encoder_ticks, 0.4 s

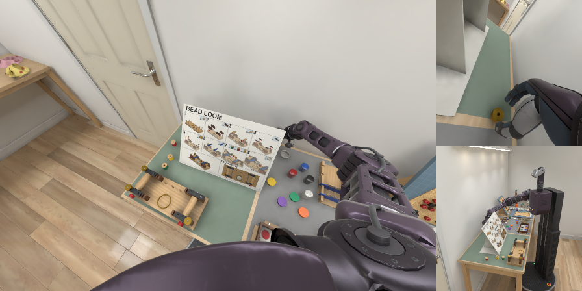R joints 45 54 -64 58 106 -38 -52, 534 -355 41, 0 1 -100, 84 55 0, 38, tips 13 14 104, 20 64 105, 5 65 105, -8 34 55, -18 34 49. Torso joints 756. Base. Head -8 55. Camera 122 -13 667, 57 -8 -82, -14 -99 0
2559,2657,1316,2704,3249,1614,1462,38,13,14,104,20,64,105,5,65,105,-8,34,55,-18,34,49,756,0,0,2048,1956,2673

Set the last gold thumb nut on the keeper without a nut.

2532,2611,1345,2630,3275,1621,1386,38,12,13,104,20,64,105,5,65,105,-8,34,55,-18,34,49,756,0,0,2048,1955,2672
